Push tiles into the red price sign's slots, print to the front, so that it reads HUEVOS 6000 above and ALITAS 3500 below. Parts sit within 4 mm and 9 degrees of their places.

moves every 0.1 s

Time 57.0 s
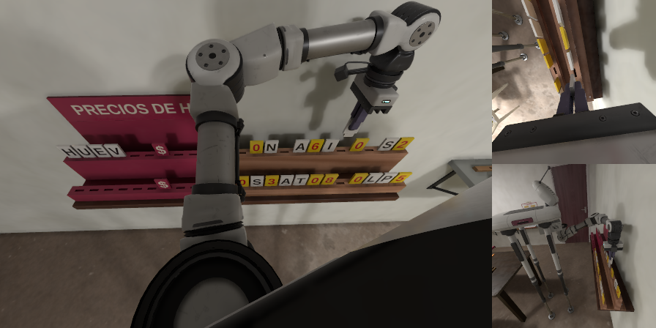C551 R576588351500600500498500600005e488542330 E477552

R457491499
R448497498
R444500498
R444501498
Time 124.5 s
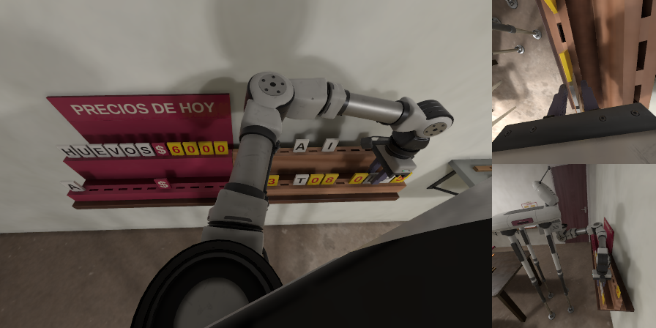C551 R603627331500600500499500600026e513557333 E477552

hold
R500500501500500500474
hold
hold
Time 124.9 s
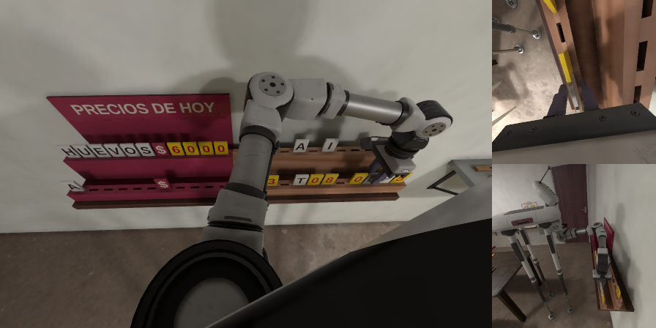C551 R603627331500600500499500600026e513557333 E477552

hold
hold
hold
hold
R500495500
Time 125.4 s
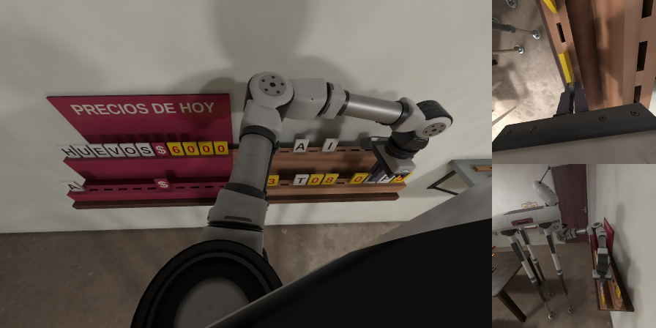C551 R603627331500600500499500600005e513557333 E477552

R500488500
R500477500
R500467499
R498461500
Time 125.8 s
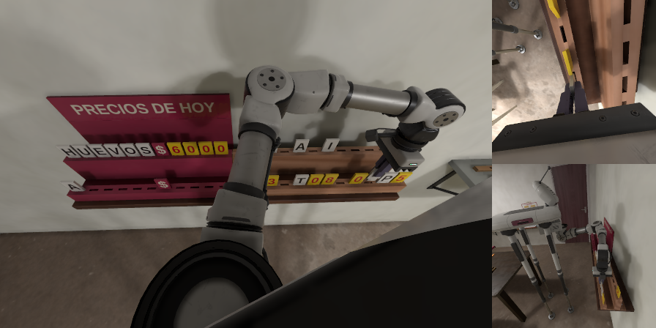C551 R603618331500600500499500600005e512553332 E477552

R494462500
R485470500
R474481499
R461491499e461503505
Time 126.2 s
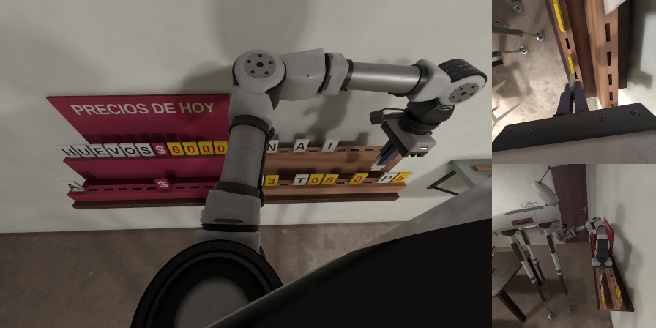C551 R597605331500600500499500600005e505546331 E477552

R451496498e451512507
R445499498e446507502
R444500498e445503497
R444501498e445501492
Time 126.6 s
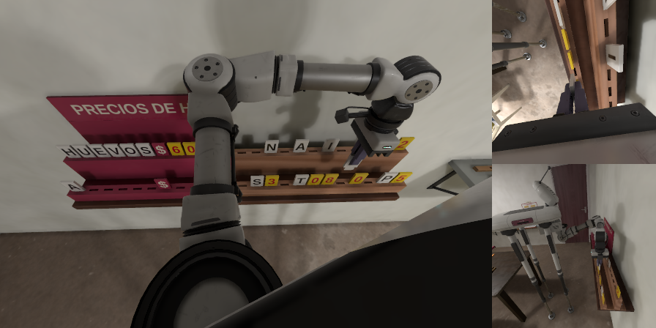C551 R574604331501600500499500600005e483549332 E477552

R445501498e445500488
R445500498e446503485
R444500498e446504481
R444501498e446505477
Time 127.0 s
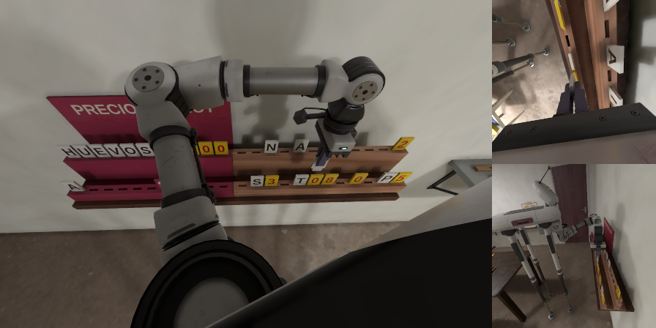C551 R551604330500600500499500600005e459550326 E477552

R445500498500500500500e448506473
R445500498e450509470
R444500498e451502463
R445500498e454501459
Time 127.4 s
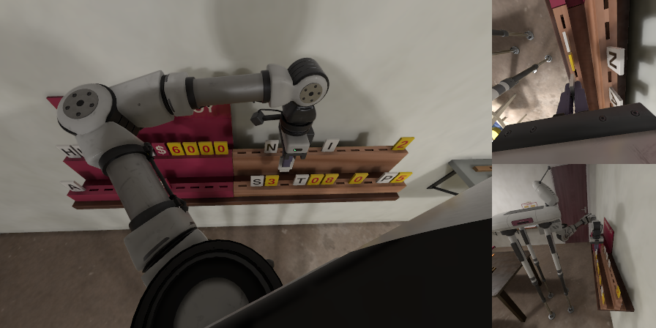C551 R527604329501600500499500600005e437553313 E477552

R445500498
R445501499
R445500499
R445500498
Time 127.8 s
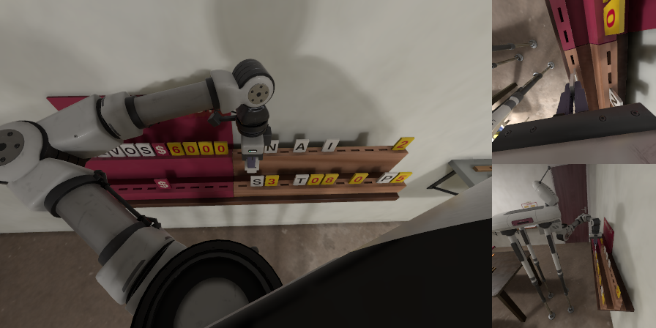C551 R503604329501600500499500600005e419557294 E477552

R445500498
R445500498e477507450
R445500498e482499448
R445500499e487491447
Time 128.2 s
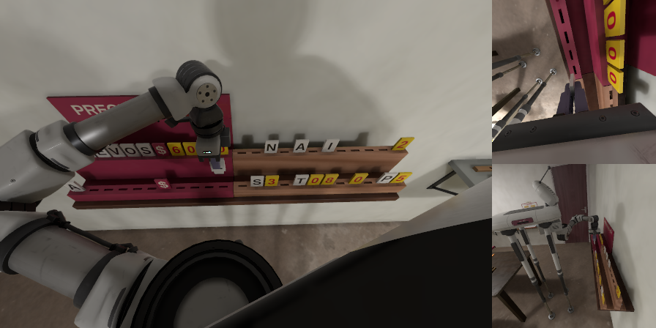C551 R479604328501600500499500600005e409561272 E477552

R445500499e490497452
R445500498e492505458
R445500498e496498460
R446500499e499491462
